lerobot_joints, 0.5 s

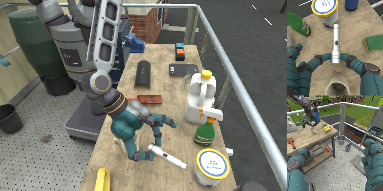R joints 15 31 0 121 84 45 -63, 699 -50 1206, 44 80 -42, 87 -49 -3, 202, tips 0 -119 232, 37 116 235, 0 116 235, -37 116 235. L joints 35 53 12 77 99 -52 7, 725 736 977, 2 55 -84, 95 -27 -15, 36, tips 0 36 231, 37 -125 232, 0 -28 234, -37 -125 232. Torso joints 244. Camera 1072 795 1575, -72 -20 -67, -25 97 -2
{"right_j1.pos": 14.7, "right_j2.pos": 31.4, "right_j3.pos": -0.2, "right_j4.pos": 120.9, "right_j5.pos": 84.3, "right_j6.pos": 44.8, "right_j7.pos": -63.0, "right_grip.pos": 100, "right_thumb_x.pos": 0.0, "right_thumb_y.pos": -119.0, "right_thumb_z.pos": 232.1, "right_index_x.pos": 36.8, "right_index_y.pos": 116.3, "right_index_z.pos": 234.7, "right_middle_x.pos": 0.0, "right_middle_y.pos": 116.3, "right_middle_z.pos": 234.7, "right_ring_x.pos": -36.8, "right_ring_y.pos": 116.3, "right_ring_z.pos": 234.7, "left_j1.pos": 35.3, "left_j2.pos": 52.9, "left_j3.pos": 11.8, "left_j4.pos": 76.9, "left_j5.pos": 98.6, "left_j6.pos": -52.3, "left_j7.pos": 7.4, "left_grip.pos": 18, "left_thumb_x.pos": 0.0, "left_thumb_y.pos": 36.0, "left_thumb_z.pos": 231.3, "left_index_x.pos": 36.8, "left_index_y.pos": -124.9, "left_index_z.pos": 231.9, "left_middle_x.pos": 0.0, "left_middle_y.pos": -27.9, "left_middle_z.pos": 233.9, "left_ring_x.pos": -36.8, "left_ring_y.pos": -124.9, "left_ring_z.pos": 231.9, "t1.pos": 244.2}

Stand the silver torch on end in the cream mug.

{"right_j1.pos": 14.7, "right_j2.pos": 31.4, "right_j3.pos": -0.2, "right_j4.pos": 121.0, "right_j5.pos": 84.3, "right_j6.pos": 44.8, "right_j7.pos": -63.1, "right_grip.pos": 100, "right_thumb_x.pos": 0.0, "right_thumb_y.pos": -119.0, "right_thumb_z.pos": 232.1, "right_index_x.pos": 36.8, "right_index_y.pos": 116.3, "right_index_z.pos": 234.7, "right_middle_x.pos": 0.0, "right_middle_y.pos": 116.3, "right_middle_z.pos": 234.7, "right_ring_x.pos": -36.8, "right_ring_y.pos": 116.3, "right_ring_z.pos": 234.7, "left_j1.pos": 34.8, "left_j2.pos": 51.9, "left_j3.pos": 11.6, "left_j4.pos": 77.8, "left_j5.pos": 98.0, "left_j6.pos": -52.8, "left_j7.pos": 6.5, "left_grip.pos": 10, "left_thumb_x.pos": 0.0, "left_thumb_y.pos": 17.3, "left_thumb_z.pos": 224.6, "left_index_x.pos": 36.9, "left_index_y.pos": -124.9, "left_index_z.pos": 231.8, "left_middle_x.pos": 0.0, "left_middle_y.pos": 1.0, "left_middle_z.pos": 222.3, "left_ring_x.pos": -36.9, "left_ring_y.pos": -124.9, "left_ring_z.pos": 231.8, "t1.pos": 244.2}
